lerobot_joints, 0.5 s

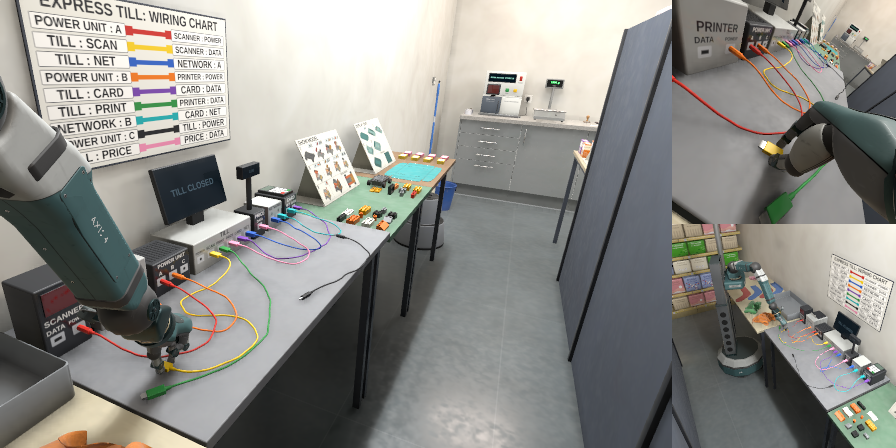R joints 52 70 82 -11 20, 485 -498 815, 20 8 -98, 38 -93 0, 5, tips 15 32 124, 16 60 126, 7 44 66. Torso joints 752. Base. Camera -150 -241 1343, 63 -69 -36, -73 -68 5
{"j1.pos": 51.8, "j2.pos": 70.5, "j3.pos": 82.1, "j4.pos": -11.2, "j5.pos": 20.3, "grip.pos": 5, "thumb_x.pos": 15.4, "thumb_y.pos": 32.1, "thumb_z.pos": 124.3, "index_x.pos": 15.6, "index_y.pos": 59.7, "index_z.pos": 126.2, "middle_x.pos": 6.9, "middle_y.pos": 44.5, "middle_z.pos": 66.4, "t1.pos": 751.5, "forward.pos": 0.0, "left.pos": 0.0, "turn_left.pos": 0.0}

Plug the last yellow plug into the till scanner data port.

{"j1.pos": 51.9, "j2.pos": 70.5, "j3.pos": 84.5, "j4.pos": -15.9, "j5.pos": 29.5, "grip.pos": 0, "thumb_x.pos": 16.2, "thumb_y.pos": 38.1, "thumb_z.pos": 123.3, "index_x.pos": 16.6, "index_y.pos": 52.9, "index_z.pos": 124.4, "middle_x.pos": 6.8, "middle_y.pos": 44.5, "middle_z.pos": 65.8, "t1.pos": 751.5, "forward.pos": 0.0, "left.pos": 0.0, "turn_left.pos": 0.0}
